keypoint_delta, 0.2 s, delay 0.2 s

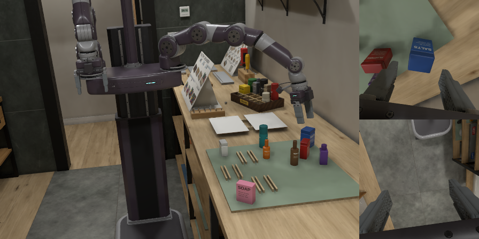R -373 389 1480, 0 100 0, 99 0 13, 94. L 484 571 1491, 17 97 -17, 71 0 70, 68. Base. Camera 705, -2 34 94, 100 7 0

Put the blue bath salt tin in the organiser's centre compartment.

R500500500 L501510502499501500500500500 B500500500
